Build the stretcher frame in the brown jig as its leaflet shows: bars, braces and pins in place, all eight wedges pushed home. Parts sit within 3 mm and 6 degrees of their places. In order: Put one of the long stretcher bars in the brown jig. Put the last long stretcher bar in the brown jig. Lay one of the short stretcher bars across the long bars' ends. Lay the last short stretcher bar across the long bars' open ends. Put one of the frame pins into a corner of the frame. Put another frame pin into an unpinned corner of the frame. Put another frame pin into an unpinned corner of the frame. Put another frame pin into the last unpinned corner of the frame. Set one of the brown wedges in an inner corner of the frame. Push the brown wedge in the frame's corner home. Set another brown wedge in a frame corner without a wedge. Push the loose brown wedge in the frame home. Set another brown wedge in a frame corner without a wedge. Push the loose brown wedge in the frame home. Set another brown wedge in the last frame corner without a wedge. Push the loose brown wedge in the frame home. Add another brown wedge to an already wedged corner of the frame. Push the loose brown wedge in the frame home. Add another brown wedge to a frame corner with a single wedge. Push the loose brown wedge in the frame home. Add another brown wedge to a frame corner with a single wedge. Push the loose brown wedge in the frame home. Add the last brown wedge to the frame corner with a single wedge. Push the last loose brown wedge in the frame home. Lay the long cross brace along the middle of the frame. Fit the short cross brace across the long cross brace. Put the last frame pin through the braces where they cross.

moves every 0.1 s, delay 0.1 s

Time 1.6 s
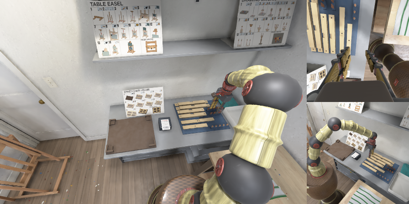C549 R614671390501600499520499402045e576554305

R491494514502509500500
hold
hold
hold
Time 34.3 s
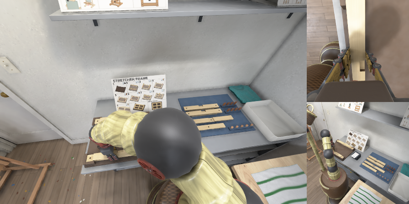C548 R442686310499600500485500599039e508546270

R501499499500500500510
R501499499500500500509
hold
hold
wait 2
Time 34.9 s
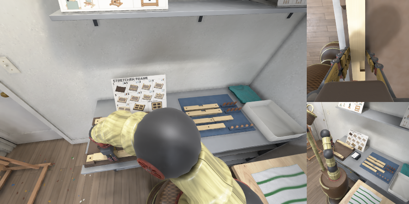C548 R442686310499600500485500599049e508546270

R501495499
R501490499
R501484499
R501480499
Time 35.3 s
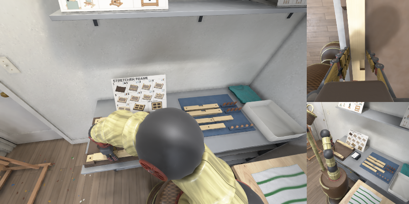C548 R442683310499600500485500599049e510545269

R501482499
R501489499
hold
hold
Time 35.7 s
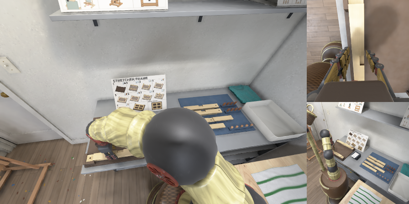C548 R442678310499600500485500599049e512543268

hold
R510487504500500500486
R520475509
R534468516
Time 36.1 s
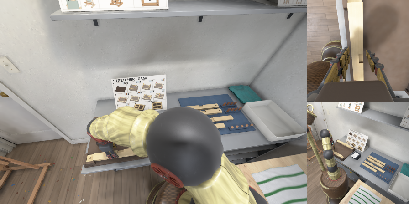C548 R445675311499600500485500599049e514542267

R544468521
R550470524500501499500
R552474526
R553480527
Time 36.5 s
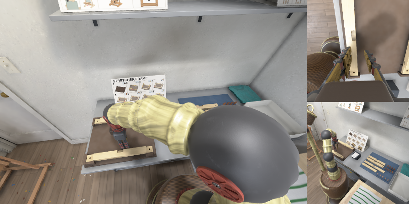C548 R463662321498600500486500599035e527537263

R555485527
R556489527
R557492527
R557494528
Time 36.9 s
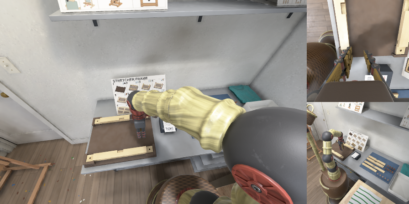C548 R486657333498600500486500599035e538534260

R557496528
R557498528
R557499528
R557500528
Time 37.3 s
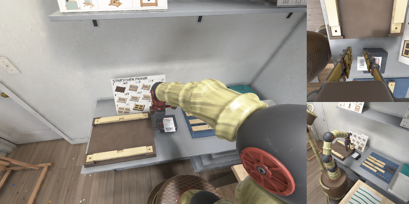C548 R513656347498600500486500599035e543534262

R558499528
R558499528
R558500528
R557500528
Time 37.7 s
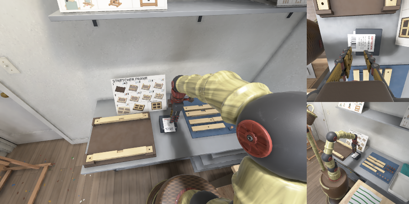C548 R538656359498600500486500599035e547535269

R557501528500501498500
R557502528
R557505528
R557508528
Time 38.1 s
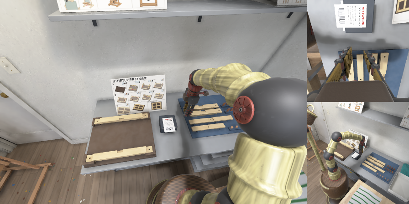C548 R562657371499600499487501599035e553538281

R556511528
R555516527
R553521526
R551528525
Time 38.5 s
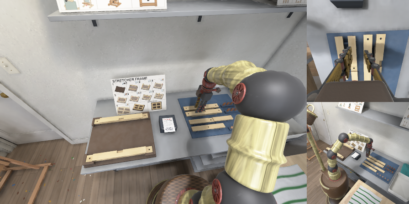C548 R582663382499600499487501599035e559543291

R548532523
R542534520
R534533517
R520529510
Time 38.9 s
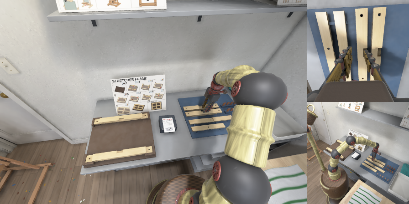C549 R602677391499600499487501599035e570554305

R507523503
R500512500
R498503499
hold
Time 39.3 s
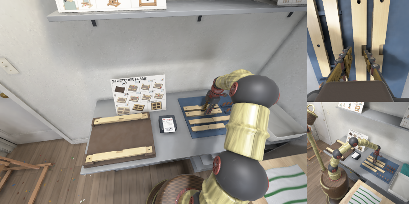C549 R605685393500600500487500599035e574560310

hold
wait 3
R498498499
hold
hold
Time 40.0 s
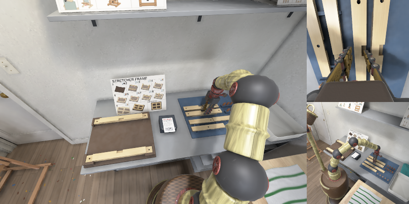C549 R605685393500600500487500599035e573559310

hold
R500506499
R500513499
R500514499
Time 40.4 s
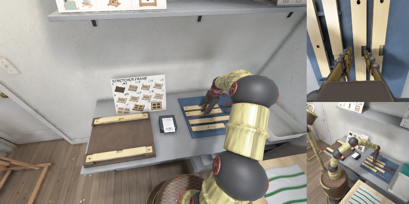C549 R605686394500600500487500599035e574560311

R499510499
R499505498
hold
R499498499
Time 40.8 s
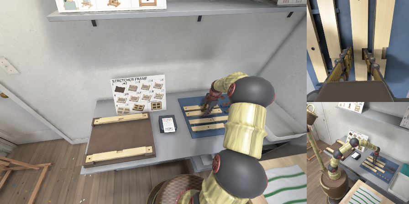C549 R605691393500600500487500599035e574562313

hold
R499499499500500500465
hold
hold
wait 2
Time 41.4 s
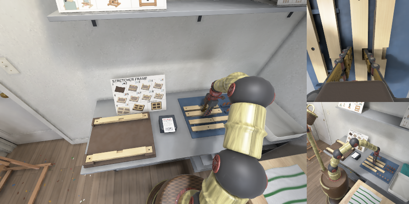C549 R605691393500600500487500599033e575562313

hold
hold
hold
hold
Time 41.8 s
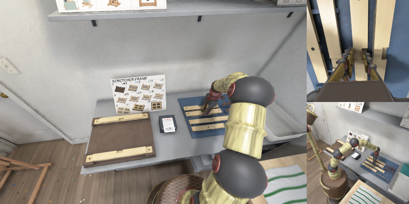C549 R605692393500600500487500599024e574562313

hold
R500482500
R500466500
R499455499
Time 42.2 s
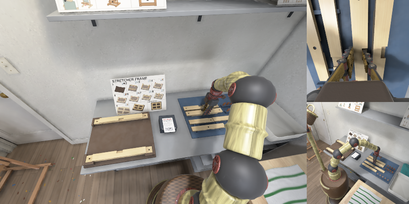C549 R605687393500600500487500599024e574561311

R497454498
R489458497500502500500
R478466494500505500500
R459481489501509500500
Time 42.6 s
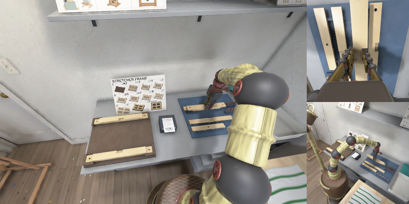C549 R600668392500600500491500600024e569552303

R443493485502512500500
R437499482501513500500
R437499482501513501500
R437499482501513501500
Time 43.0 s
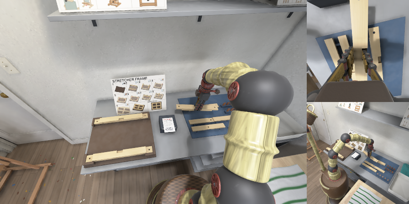C549 R579667386501600502507497600024e561546296

R437499482501513501500
R437499482501513500500
R438500482501513500500
R438499482502513501500
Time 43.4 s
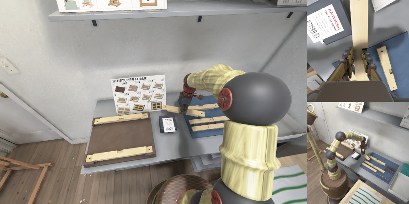C548 R548667378503600505529495595024e548542287

R438499482502513501500
R438499482501513501500
R438500483501514501500
R438499483501514500500
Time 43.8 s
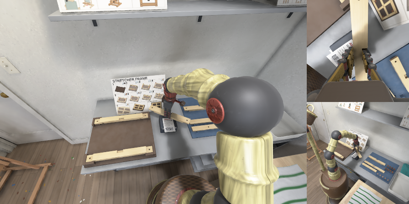C548 R521668370505600506548492587024e539540282

R438499483501513500500
R438499483501513500500
R438499482501513501500
R438499482501513501500
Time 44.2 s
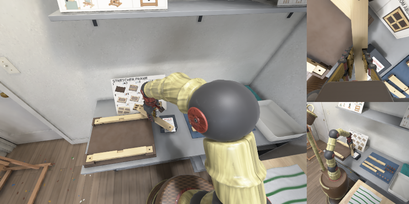C548 R494668363508599507565490576024e529542281

R438499483501513500500
R437499483501513500500
R437499483501513500500
R438500482500513500500
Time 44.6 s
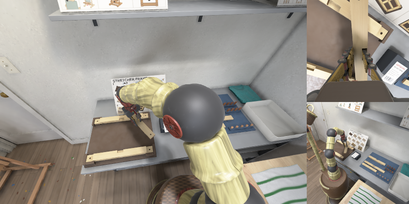C548 R467668356511599507578487561024e517545282

R438500482500513500500
R438500483501514500500
R438500482501514500500
R437501482501513500500
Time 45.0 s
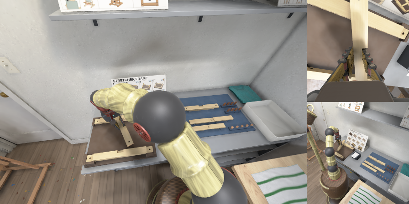C548 R443669349514599505588485546024e506550284

R437501482500513500500
R438502482500513499500
R440502483501513499500
R443504484501512500500
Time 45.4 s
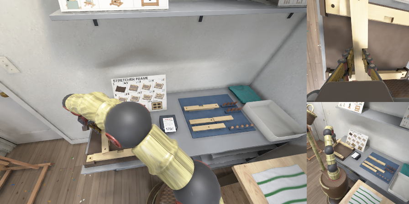C548 R413670340518598503595482525024e484564286

R450507485500511501500
R469513490500507501500
R488517496
R499511499500501501500
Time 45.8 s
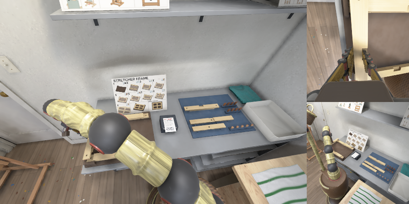C548 R398676336518598501597482515024e474574287

R501502500
hold
hold
hold
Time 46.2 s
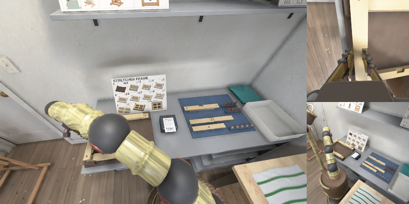C548 R398677336517598501597483514024e473575287

hold
R502497499
R503497499
hold
R502498499
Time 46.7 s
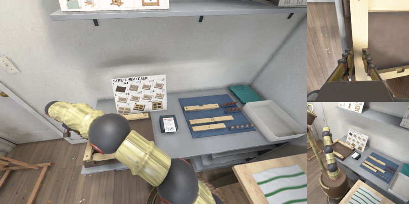C548 R398677336518598501597483514024e473574287

hold
hold
R501501499
R502504500500499501500
R502506500
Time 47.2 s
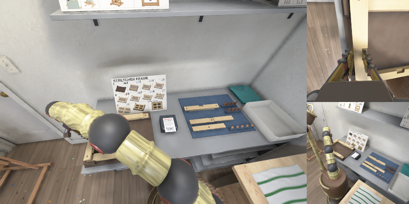C548 R398679336517598501597483515024e473575287

R501505500499500501500
R501503500
R501501501501500500500
R501500500502500500500
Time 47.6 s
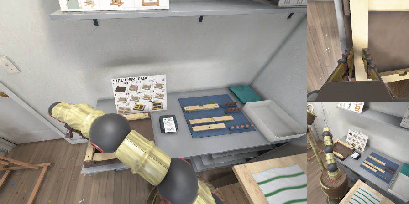C548 R398681337517599500598484515024e473576288

R501500498502500501500
R500500498502500501500
R499499498501500501500
R500498498500500504500
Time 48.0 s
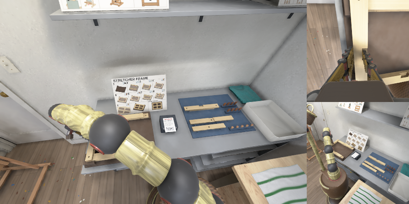C548 R398682337516599503598484514024e473575287

R502498499499500509500
R503498499498500512500
R504499499498500511500
R503501499499500506500
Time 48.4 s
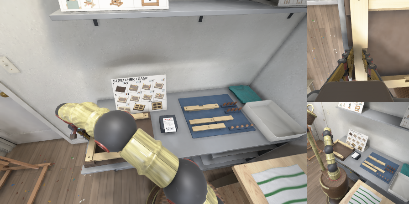C548 R398683337501600500599499515024e480569287

R502502500500500502500
R501503499
R502502499
R502500499
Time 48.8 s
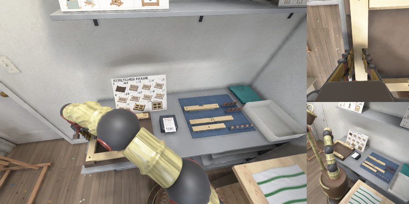C548 R399684337499600500599501515024e480569287

hold
hold
R501498499
hold
hold
hold
R501498499500500500526
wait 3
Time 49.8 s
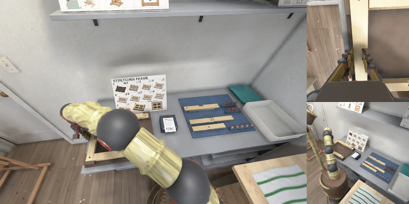C548 R399684337499600500599501515024e480569287

hold
hold
hold
hold
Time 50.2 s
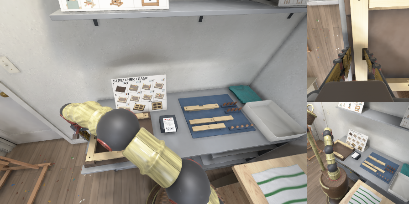C548 R399684337499600500599501515048e480569287

hold
hold
R502494499
R502482499
R506470501500501501500
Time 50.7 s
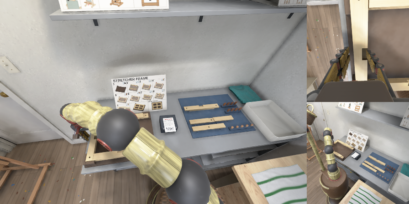C548 R399683337499600500599501515050e481568287

R516465505500504500500
R530466510500507500500
R543468515500510500500
R553471518500512500500
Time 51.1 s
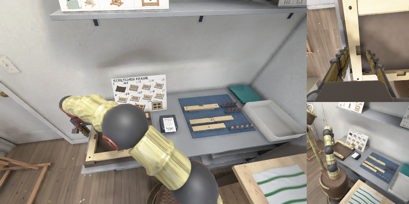C548 R408669340498600500600502507050e492558285

R556475519500513499500
R558479520500514499500
R559484521500514499500
R560487521500514499500
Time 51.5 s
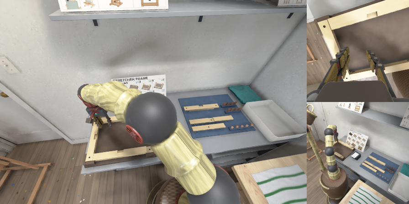C548 R432659349498600501599502487050e507548284

R560490521500514498500
R561493521500514498500
R561496521500514499500
R562497522500514499500
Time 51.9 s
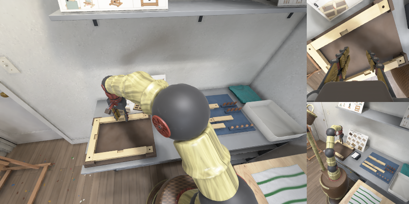C548 R454656357499600501595501469050e517545283

R562497522500514499500
R561498522500514499500
R561499521500514498500
R561499522500515498500
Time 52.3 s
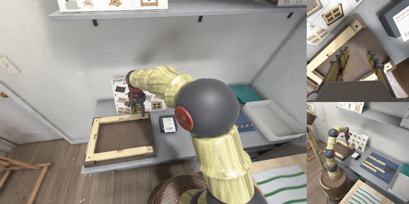C548 R480656367498600500586502450050e527542284

R561499522500515499500
R562499521501514499500
R562499521501514499500
R562499522500514499500
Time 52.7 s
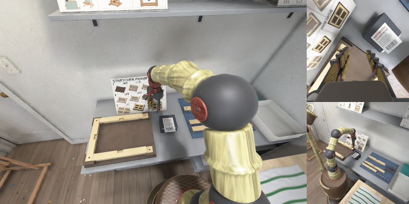C548 R509656378499600500571501430050e538542287

R562500522500514498500
R562502522500514498500
R561503522500514499500
R561505522501514499500
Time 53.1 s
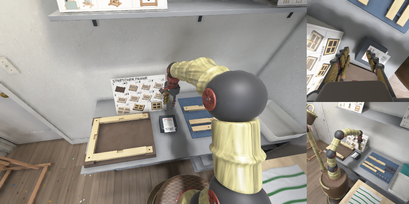C549 R532656386499600500557500418050e544543292

R561509521501514499500
R560513521500514499500
R559518521500514499500
R557523520501513499500
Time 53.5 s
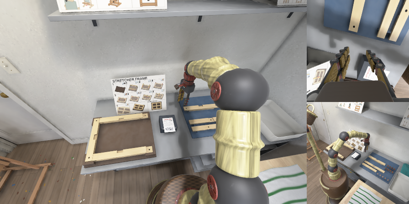C549 R561661397499600499536500407050e555550304

R555528519501512499500
R551531518501512499500
R546533516501511499500
R536531512501508498500
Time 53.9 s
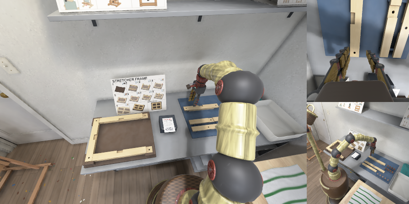C549 R583674405499600499518500402050e565560314

R519527506501504498500
R506520502
R500509500
R499502499500500500500
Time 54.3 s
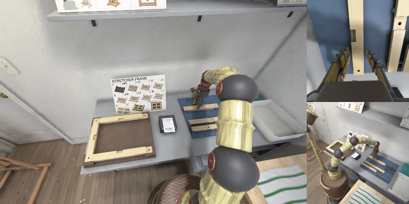C549 R591685408500600500512500401050e568565318

hold
hold
hold
hold
